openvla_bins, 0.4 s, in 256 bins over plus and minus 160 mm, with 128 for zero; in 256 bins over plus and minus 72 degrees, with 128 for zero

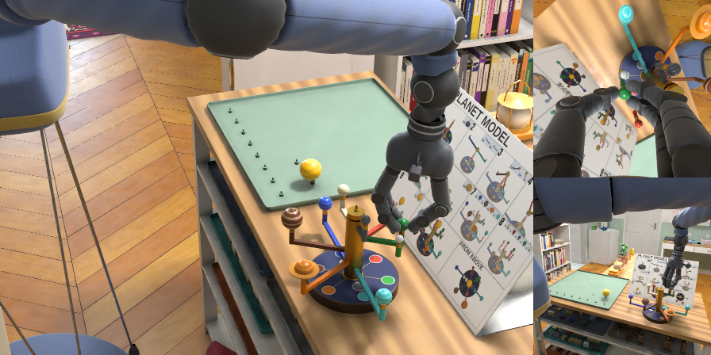R 242 75 1543, -9 84 54, -94 -25 23, 10, tips 0 -16 175, 15 16 177, -15 18 177. Base. Camera 1047, -1 -85 -53

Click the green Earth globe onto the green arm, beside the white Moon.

129 120 123 128 128 128 0 128 128 128 128 128 128 128 128 128 128 128 128
